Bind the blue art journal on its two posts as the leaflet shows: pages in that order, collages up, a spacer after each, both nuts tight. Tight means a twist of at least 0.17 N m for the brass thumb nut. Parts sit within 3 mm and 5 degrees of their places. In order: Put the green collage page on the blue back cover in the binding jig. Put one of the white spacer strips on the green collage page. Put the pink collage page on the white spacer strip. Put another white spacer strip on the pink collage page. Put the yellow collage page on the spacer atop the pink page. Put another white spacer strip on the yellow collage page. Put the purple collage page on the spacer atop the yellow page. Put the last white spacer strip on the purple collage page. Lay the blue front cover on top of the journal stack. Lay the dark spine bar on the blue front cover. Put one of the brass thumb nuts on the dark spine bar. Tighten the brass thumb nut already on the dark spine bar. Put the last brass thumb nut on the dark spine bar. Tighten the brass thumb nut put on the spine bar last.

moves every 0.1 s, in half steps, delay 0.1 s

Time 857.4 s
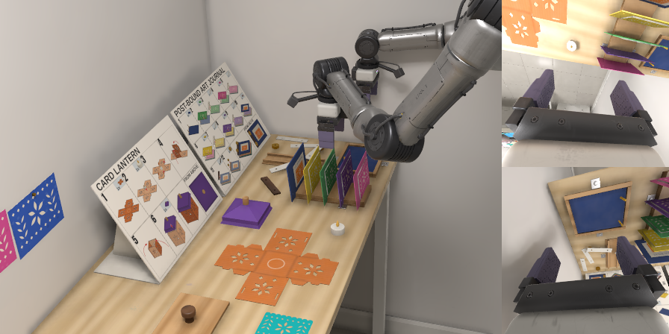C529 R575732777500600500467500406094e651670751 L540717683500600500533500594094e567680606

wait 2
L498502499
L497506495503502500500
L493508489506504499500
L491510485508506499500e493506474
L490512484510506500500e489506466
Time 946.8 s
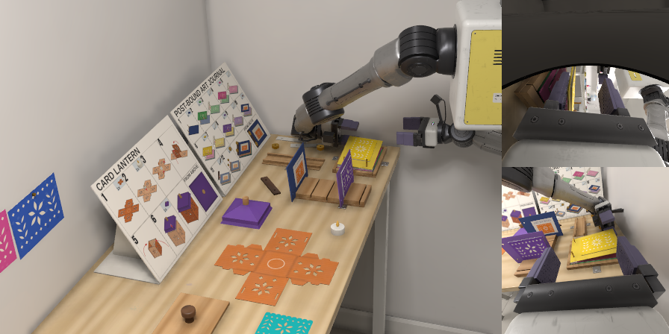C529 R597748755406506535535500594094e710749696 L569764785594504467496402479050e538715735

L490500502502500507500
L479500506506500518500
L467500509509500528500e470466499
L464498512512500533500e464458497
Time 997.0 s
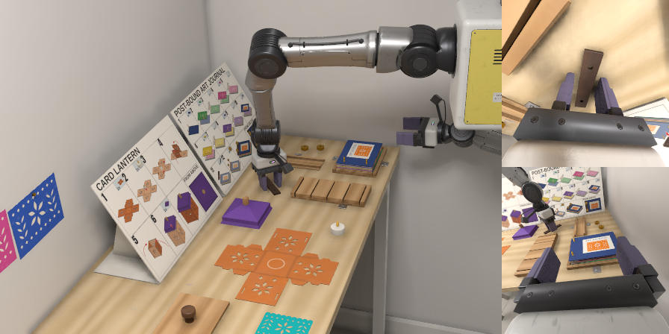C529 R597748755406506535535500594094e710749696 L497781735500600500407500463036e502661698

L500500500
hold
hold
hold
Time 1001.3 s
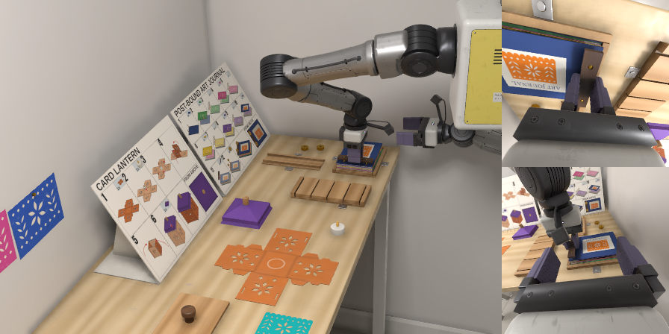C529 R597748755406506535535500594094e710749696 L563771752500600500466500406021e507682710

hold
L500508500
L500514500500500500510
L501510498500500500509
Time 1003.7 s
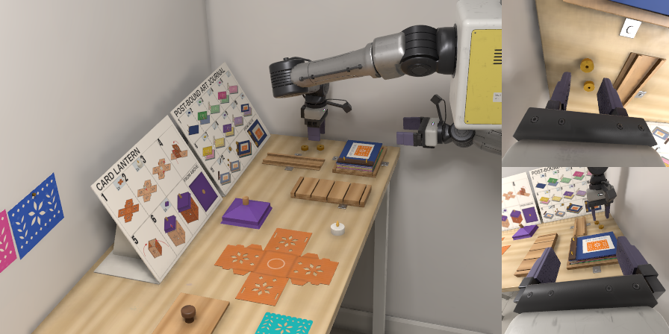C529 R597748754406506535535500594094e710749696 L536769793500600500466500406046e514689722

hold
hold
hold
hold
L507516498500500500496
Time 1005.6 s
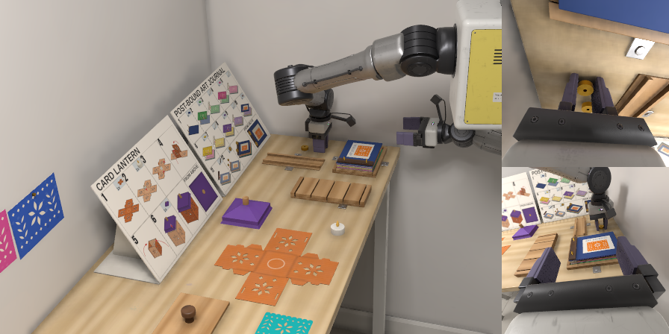C529 R597748755406506535535500594094e710749696 L539781792500600500466500406024e517695724

L500496500
L501476498
L502456494500496500500
L510452472500484500500
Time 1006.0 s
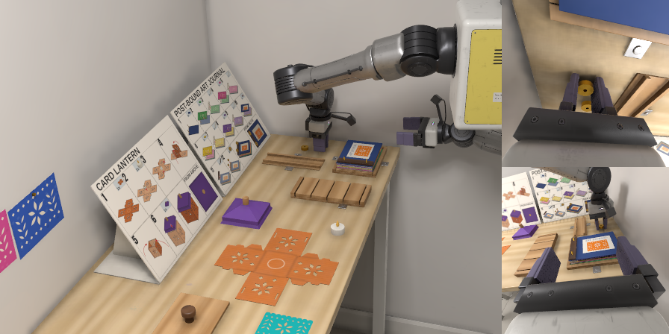C529 R597748755406506535535500594094e710749696 L540777791500600500467500406024e515692723

L521458448500472500500
L528468433500466500500
L530476431498466499500
L530478431498466499500
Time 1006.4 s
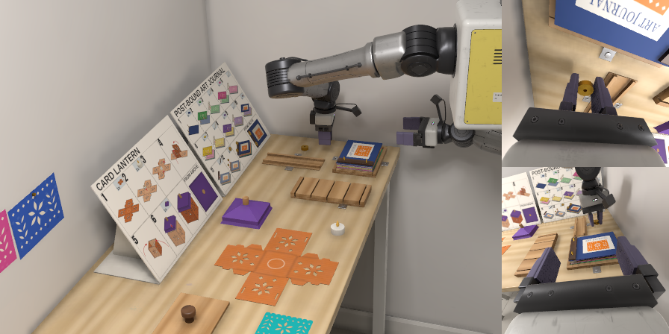C529 R597748754406506535535500594094e710749696 L544769780500600501487501401024e509684715

L530476431498464499500
L528476430498464499500
L528478433500466500500
L525490440500472500500
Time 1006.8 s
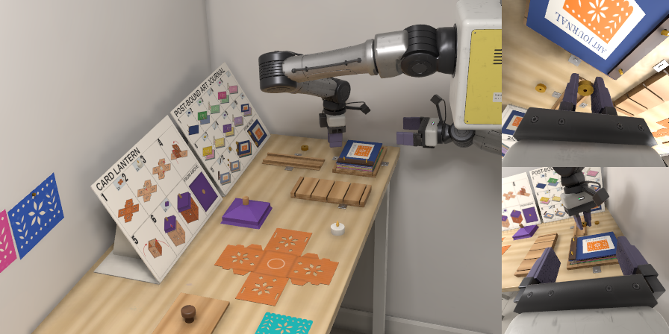C529 R597748755406506535535500594094e710749696 L551763765500600500514500401024e505677709

L522500451498480499500
L514510467498488499500
L508516481
L503512493
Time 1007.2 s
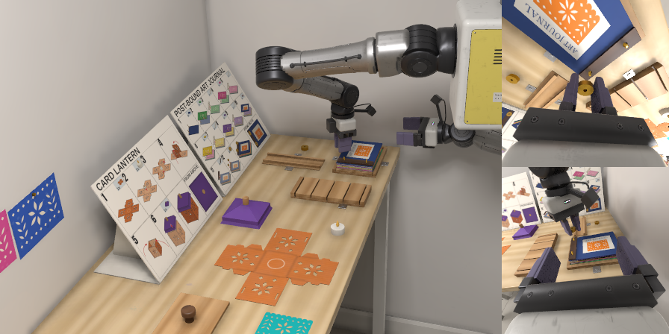C529 R597748755406506535535500594094e710749696 L554764756500600500527500404024e505675707

hold
hold
hold
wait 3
L503510500
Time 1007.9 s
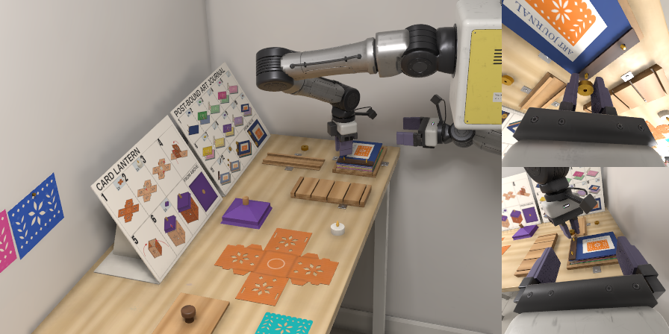C529 R597748755406506535535500594094e710749696 L555765755500600500527500404024e505676707

L504520498
L504516498
L501508498
L500506500
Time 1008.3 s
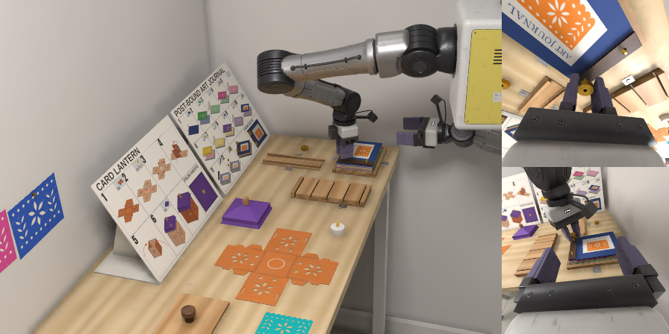C529 R597748755406506535535500594094e710749696 L555768755500600500527500404024e505678708

L500506500
L500508500
L500508500
hold
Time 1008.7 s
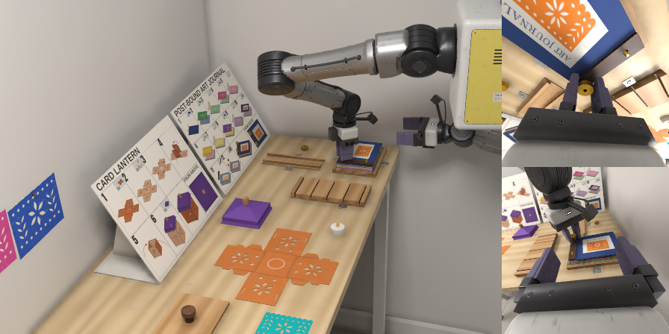C529 R597748755406506535535500594094e710749696 L555770755500600500527500404024e506679708

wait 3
L500500500
hold
L500500500500498500500
L500500500500468500500
L500500500500430500500
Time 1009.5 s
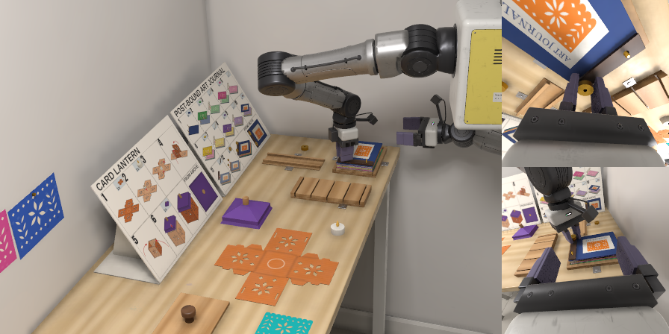C529 R597748755406506535535500594094e710749696 L555770755500600500536500407024e506679708

L499500502500410500500
L499500502500406500500
L500500500500406500500e499496502
L500500500500410500500
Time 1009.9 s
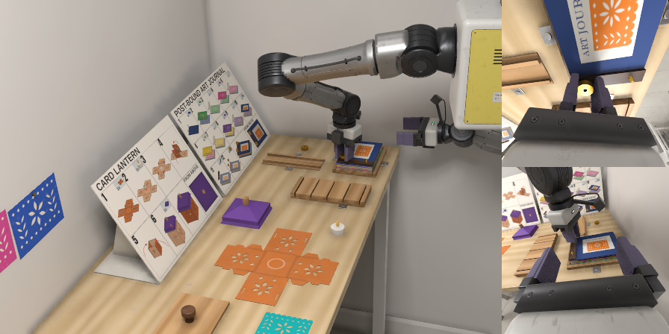C529 R597748755406506535535500594094e710749696 L555770755500600500587500451024e506679708

L499502502500438500500
L500506500500478500500
L500504500500532500500
L500502500500580500500
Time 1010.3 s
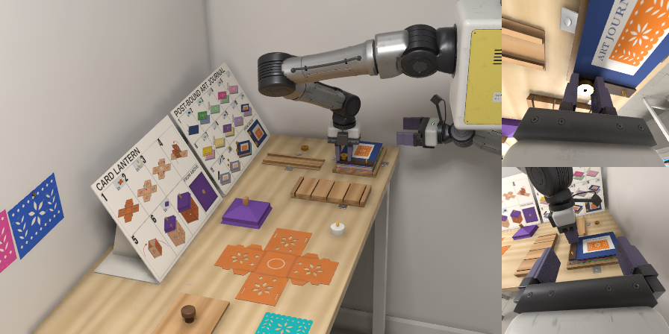C529 R597748755406506535535500594094e710749696 L555770755500600500594500467024e506680708

L501502498500602500500
L501502498500608500500
L501502498500610500500
L501502498500610500500
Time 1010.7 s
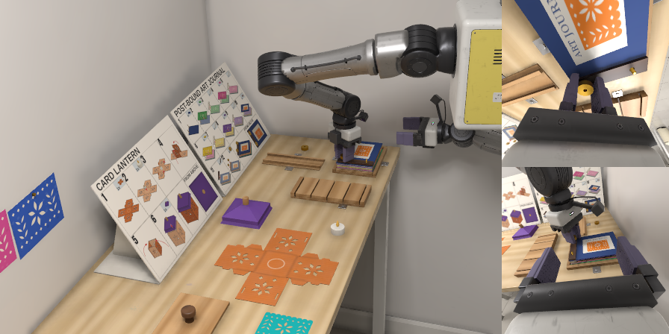C529 R597748755406506535535500594094e710749696 L555770755500600500544500410024e506679708

L500502500500610500500
L500502500500608500500
L500502500500608500500
L500502500500608500500
